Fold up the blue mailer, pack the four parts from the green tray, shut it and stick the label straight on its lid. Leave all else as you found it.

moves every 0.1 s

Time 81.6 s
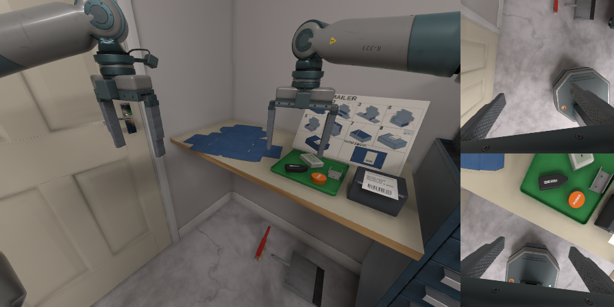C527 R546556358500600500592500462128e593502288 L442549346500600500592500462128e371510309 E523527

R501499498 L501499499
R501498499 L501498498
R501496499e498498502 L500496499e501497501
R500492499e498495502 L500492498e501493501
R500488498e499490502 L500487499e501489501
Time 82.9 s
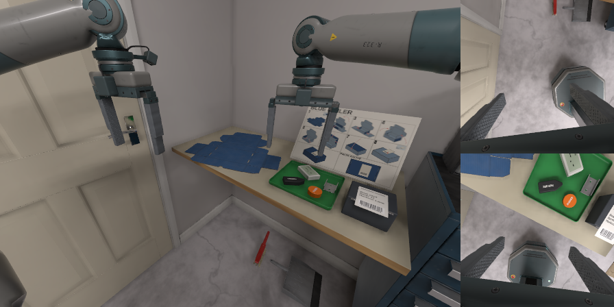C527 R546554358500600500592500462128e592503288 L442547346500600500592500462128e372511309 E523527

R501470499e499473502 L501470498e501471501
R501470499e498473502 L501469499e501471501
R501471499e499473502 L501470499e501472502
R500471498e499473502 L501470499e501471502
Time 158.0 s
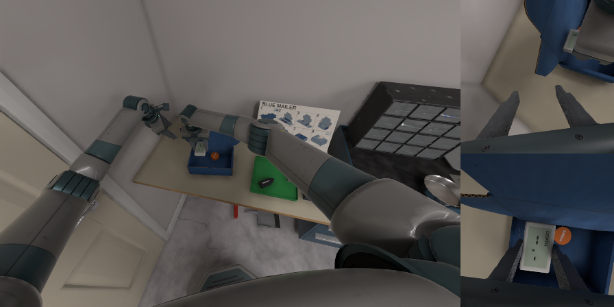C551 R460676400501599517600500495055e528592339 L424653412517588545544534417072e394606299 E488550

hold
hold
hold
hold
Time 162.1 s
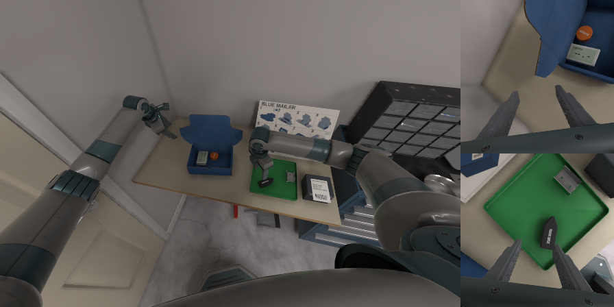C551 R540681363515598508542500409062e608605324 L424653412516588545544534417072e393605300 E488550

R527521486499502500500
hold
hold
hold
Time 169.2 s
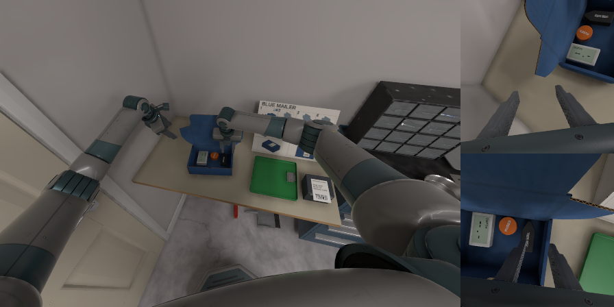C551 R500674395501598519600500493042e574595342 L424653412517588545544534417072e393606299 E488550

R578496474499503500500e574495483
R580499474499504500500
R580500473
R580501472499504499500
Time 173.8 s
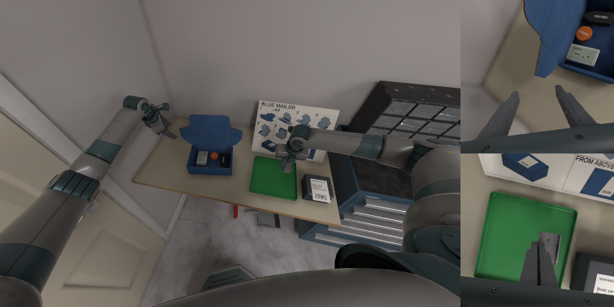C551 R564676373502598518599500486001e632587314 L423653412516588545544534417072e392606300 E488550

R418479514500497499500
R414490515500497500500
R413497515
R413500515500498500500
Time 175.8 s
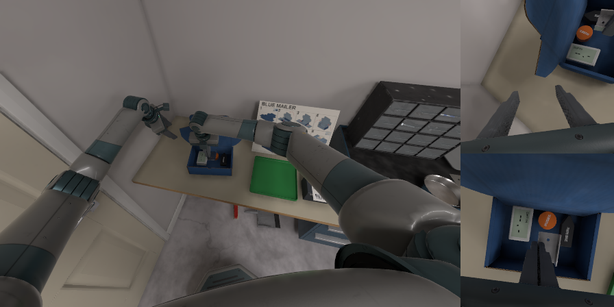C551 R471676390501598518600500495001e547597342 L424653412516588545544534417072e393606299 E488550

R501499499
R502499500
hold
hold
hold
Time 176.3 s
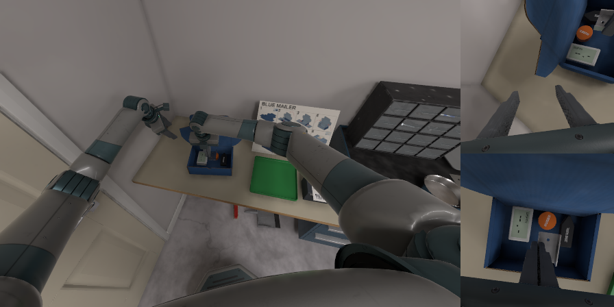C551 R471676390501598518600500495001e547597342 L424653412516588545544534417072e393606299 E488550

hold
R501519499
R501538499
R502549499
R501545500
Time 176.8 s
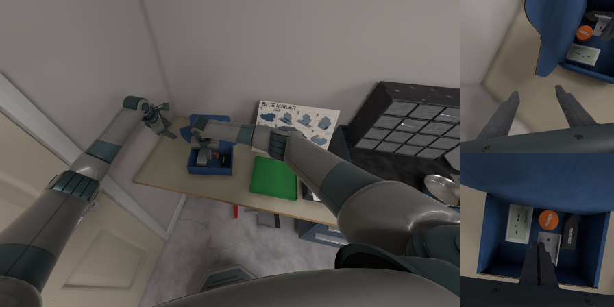C551 R471685390501598517600500495001e544601339 L424653412516588545544534417072e393606299 E488550

R502539499
R501532498
R501521498
R501511499
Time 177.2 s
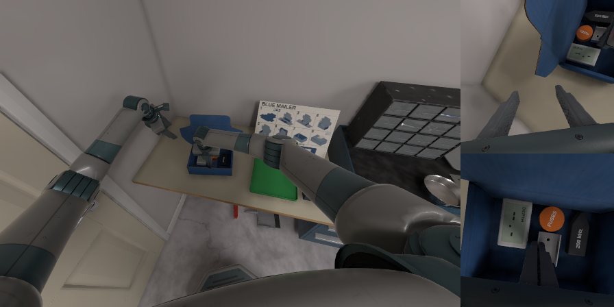C551 R471696390501598518600500495001e541606336 L424653412516588545544534417072e393606299 E488550

hold
R501500499
hold
hold
R501498499500500500512
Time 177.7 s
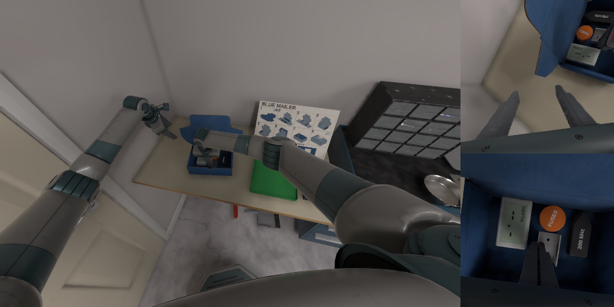C551 R471698390501598518600500495001e541607335 L424653412516588545544534417072e393606299 E488550

R501493499e497494503
R501470499e505485510
R502446499e514475516
R511429499e526469520
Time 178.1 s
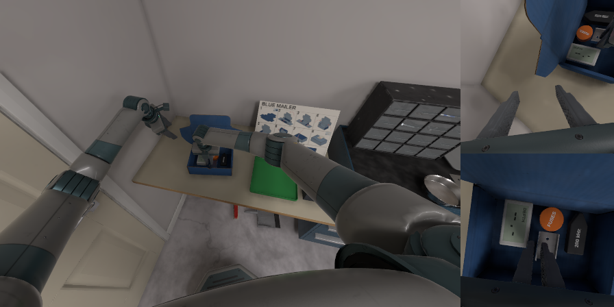C551 R471691390501598518600500495013e543603338 L424653412517588545544534417072e393606299 E488550

R523426499
R545439498
R564455498
R578468498e575485503
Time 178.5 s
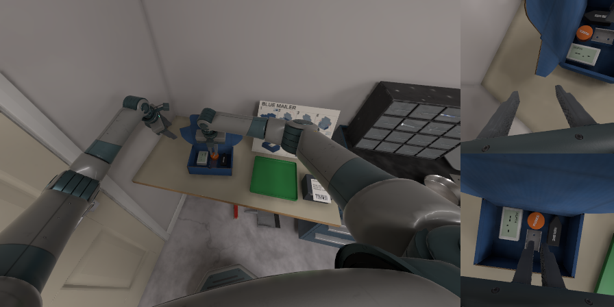C551 R479672391501598519600500495013e559595343 L424653412517588545544534417072e393606299 E488550

R583475498500498500509e578485498
R577479501503488499500
R566483503508476498508
R551488505511466498500
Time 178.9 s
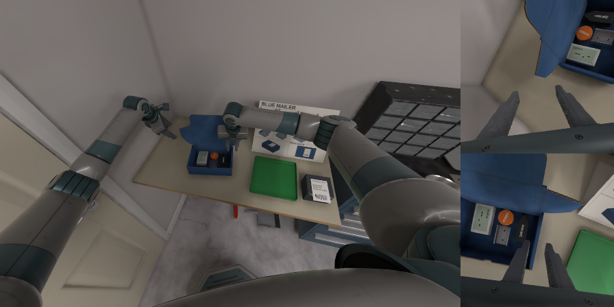C551 R505664391499598522600500505031e583590342 L424653412516588545544534417072e393606299 E488550

R538492506514461498508
R528495507515459498500
R522496508515458497509
R518497508515458498500e540489485
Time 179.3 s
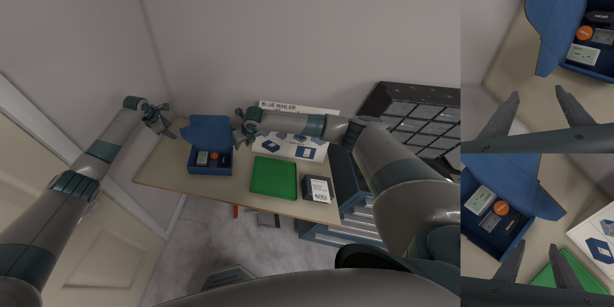C551 R515662393490594533591495542048e601587337 L424653412516588545544534417072e393606299 E488550

R517497508515458498508e538487485
R516497508516458498500
R515497508516457498509
R514498509516457498500
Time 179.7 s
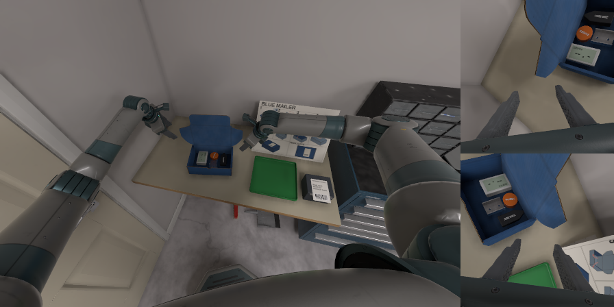C551 R520661397473587540558481579065e613583332 L424653412516588545544534417072e393605299 E488550

R514498511515458498507 L501499499
R512498516514460499500 L508502502
R509498522514463499500e504477504 L516505505500501499500
R497501529511472499500e487486513 L523507508
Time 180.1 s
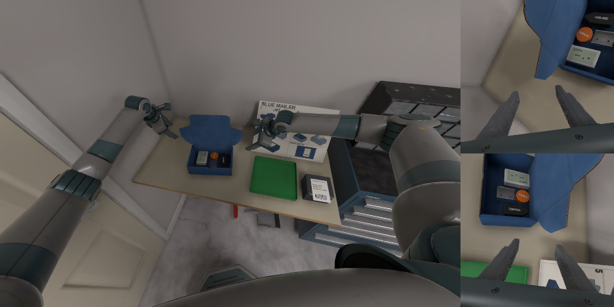C551 R524662401457582537518467593072e619578329 L426653413517588545544534417072e394606301 E488550

R481505533e470497521 L526508510
R467510531e458509524 L528509510500502500500
R460513525e454514523 L527509510
R466510516e463511517 L521506507
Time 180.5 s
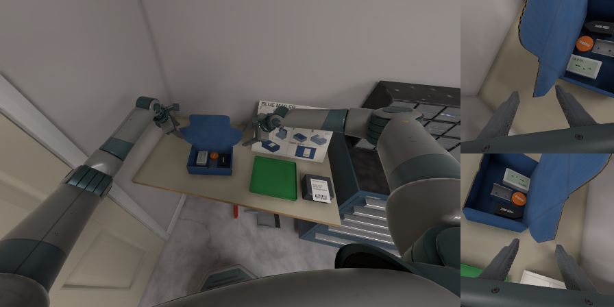C551 R517664411452580535505462592072e609578335 L434657416518588544543533416072e401605304 E488550

L513503503
hold
hold
hold
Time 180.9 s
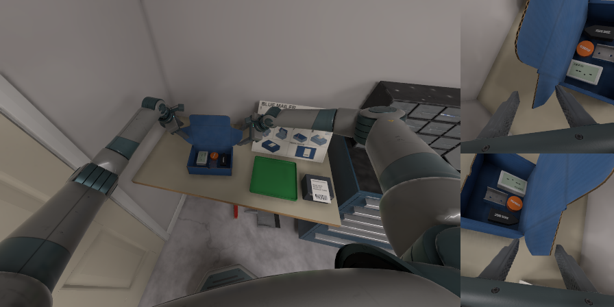C551 R512666414452580536505462592072e604580337 L438658418518588544543534416072e404605305 E488550

hold
hold
hold
hold
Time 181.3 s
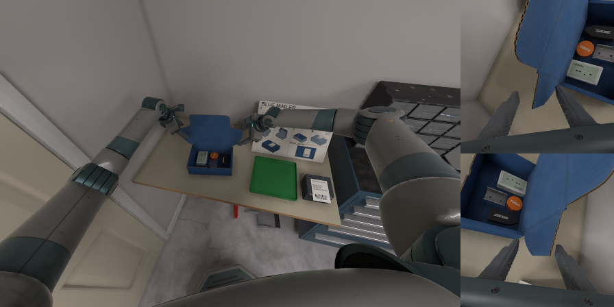C551 R512666414452580536505462592072e604580337 L438658418518588544543533416072e404605305 E488550

R498498497
hold
hold
hold
R499499493500500500476 L499501487500500500476
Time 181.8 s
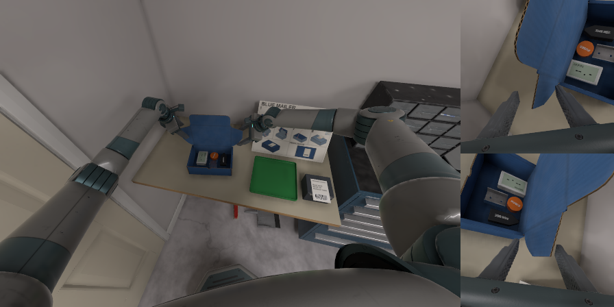C551 R512666413452580536505462592072e604580337 L438658418518588544543534416072e404605305 E488550

R499500487500500500460 L500503476500500500460
R499501482500500500464 L500505467500500500460
R498501479500500500468 L500506463500500500461
R498501480 L500507463
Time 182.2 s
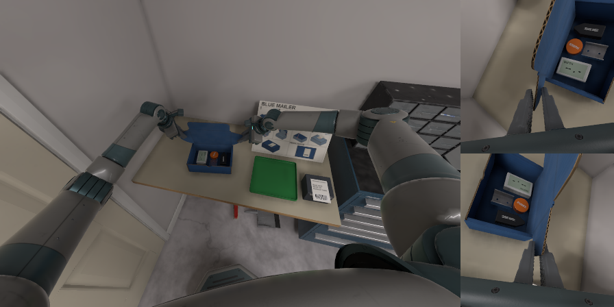C551 R511666409452580536505462592002e606580336 L438659409518588544542533416003e399611299 E488550

R499501480500502501500 L498505466500499500500
R499505480499511505500e511524486 L500505474499496498500
R499505482499524510500e512540478 L501501483498493497500
R497505484498535514500e508553473 L503501490497488495500
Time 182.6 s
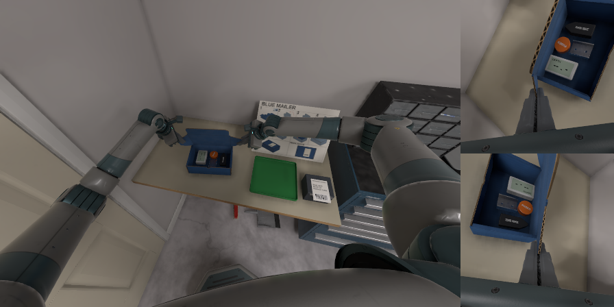C551 R511667404452579538511462592002e610586332 L438661402517588544544533417002e395615293 E488550

R495503486498541516500 L504499493497484493500
R492502487498545517500 L505499494497478491500
R489502488497547517500 L506499494495473489500
R487501490496548517500 L508499494495468488500
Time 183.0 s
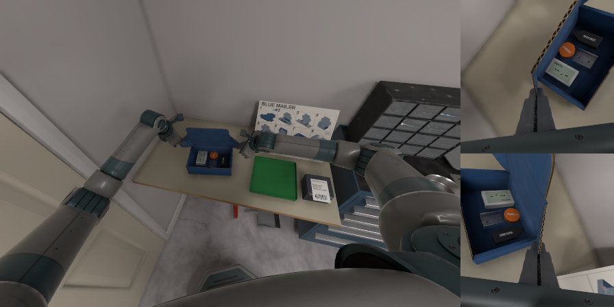C551 R509669400460572556555470578002e610605323 L439661400515589544561527425002e397618293 E488550

R486500491496548517500 L510499494495465487500
R484500493498548516500e444551488 L512500493497462487500
R484500493499547515500 L513500493498460486500
R484500494500544514500 L514500493500460486500
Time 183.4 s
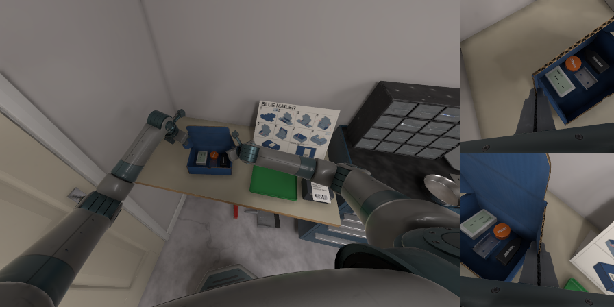C551 R504670397483568571593488534002e595622318 L443661398508589545590512459002e405623292 E488550

R485500495502541513500 L514501493501462486500
R487502496504534511500 L512502493503468488500
R490502496506526509500e454521491 L510504493506475490500
R493504495510517506500 L507506491510483492500
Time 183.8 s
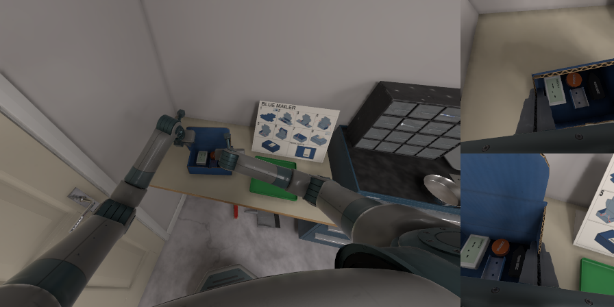C551 R500670396504564576600501494002e577633313 L447662397502587549600500495002e413630289 E488550

R496507494513510503500 L504509489514490494500
R498509493517504500500 L501512487517496496500
R500510492519500498500 L499514486520501499500
R501512492520497496500 L498516486521504501500
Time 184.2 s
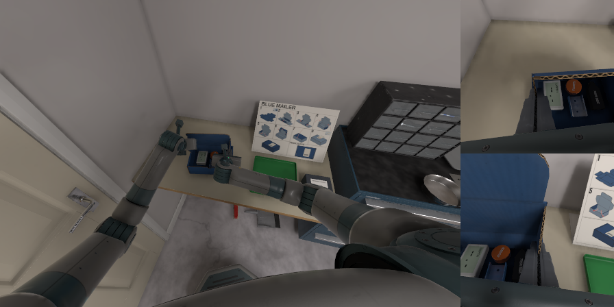C551 R499673395509550586599505487002e573638308 L447665394502577563600496503002e413639277 E488550

R502513493521495494500 L497517487522506502500
R502510494516495495500e504506490 L497514489518505502500
R501506496510497496500 L498509492
L499503495506502501500
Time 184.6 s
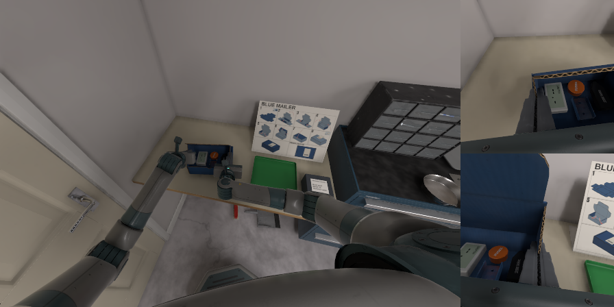C551 R500677394506531595600502493002e575641304 L447670391504563578600498497002e409646263 E488550

hold
hold
hold
hold
hold
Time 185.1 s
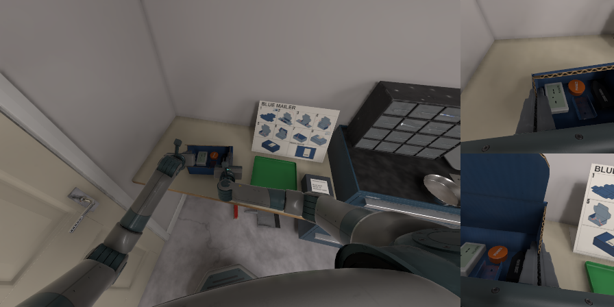C551 R500677393506530595600501494002e575641304 L446670391504562579600499496002e409646262 E488550

hold
R501499499 L501500498
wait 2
L500491487500500499514
L499482476
L495472464
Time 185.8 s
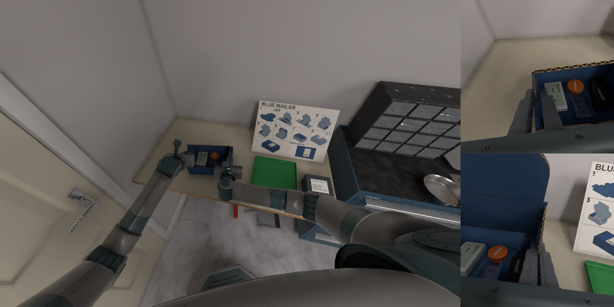C551 R500677393506532595600501494002e576641304 L446669388504562578600498496016e408646260 E488550

L490466462
L479460477
L471454499501500501484
R500498500501500500500 L474448522
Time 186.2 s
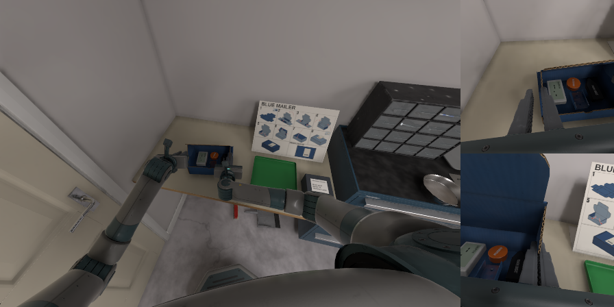C551 R500677394506531595600501493002e576641304 L441657380504562579600498496004e402646257 E488550

L487446534499500500500
L509452534490500501500
L530460526482500502500e524461579
L548476509483500502500e534471565
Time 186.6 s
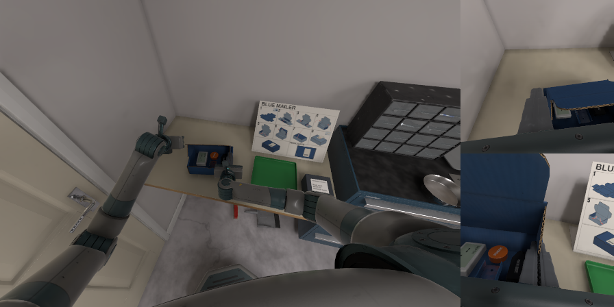C551 R500677393505532595600501494002e576640304 L441642390504567574600499496000e403637275 E488550

L557491492
L550503476498500501500
L535508466505500500500
L519515463510500500500
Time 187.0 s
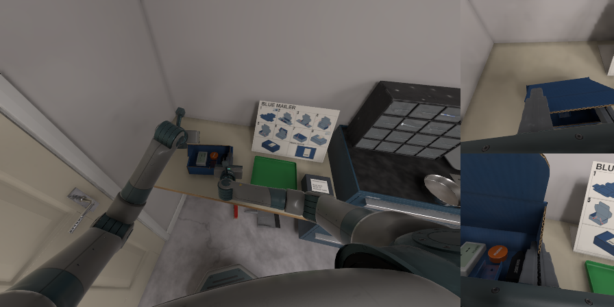C551 R500677393505532595600501494002e576640303 L456641386502573569600500497000e411636281 E488550

L509523465512500499500
R500499499 L504532473512501499500
L501540482511500499500
L501544494511500500500
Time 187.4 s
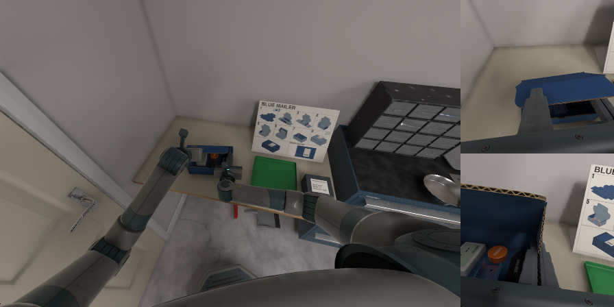C551 R500677393506529595600500494002e576641304 L459649378503563578600499496000e410645265 E488550

L501544506511500500500
L501540518511500500500
L501533528510501500500
L501523535e508498511
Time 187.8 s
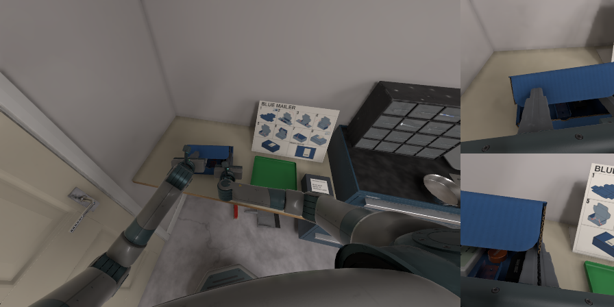C551 R500677394506531595600501494002e576641304 L459661382503553585600500497000e412649257 E488550

L501514538e508493523
L500507530501500500500e506493523
L500501516e503495514
L498496488e495501494
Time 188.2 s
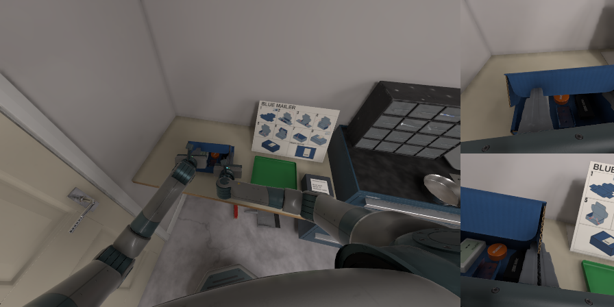C551 R501677394509533594600499491002e574640304 L459665391503551586600500496000e414648261 E488550

L496488466499500500500
L495475456494500500500
L496462461489500500500
L497455486485500501500
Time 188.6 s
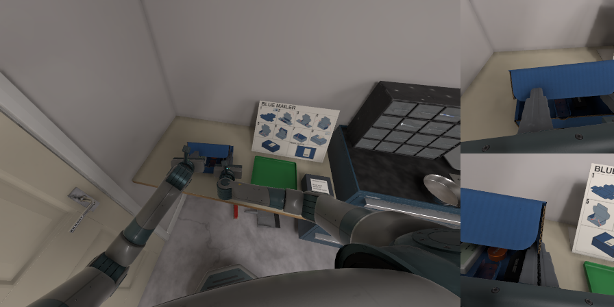C551 R500677394507531595600500493002e575640305 L458659381503554584600499496000e410648258 E488550

L498457513483500501500
L499463537482500501500
L500472550482500501500
L501496549484500501500
